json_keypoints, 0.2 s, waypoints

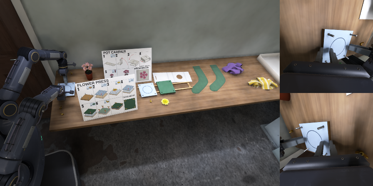R 354 402 39, 10 47 -88, -21 -85 -48, 20. L 386 534 39, -11 -47 -88, -19 -86 48, 21. Base. Camera 502 -534 1172, 30 53 -79, 92 -39 9
{"right": {"points": [342.1, 345.8, 144.1, 358.5, 419.3, 48.6, 350.2, 385.4, 29.4]}, "left": {"points": [399.8, 590.4, 144.2, 382.3, 516.9, 48.8, 390.1, 551.8, 29.2]}, "base": [0.0, 0.0, 0.000]}

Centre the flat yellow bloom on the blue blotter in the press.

{"right": {"points": [341.9, 343.5, 144.7, 358.2, 416.9, 49.1, 349.9, 383.0, 29.9]}, "left": {"points": [400.8, 592.4, 145.1, 383.3, 519.0, 49.6, 391.1, 553.8, 30.0]}, "base": [0.1, 0.0, 0.000]}
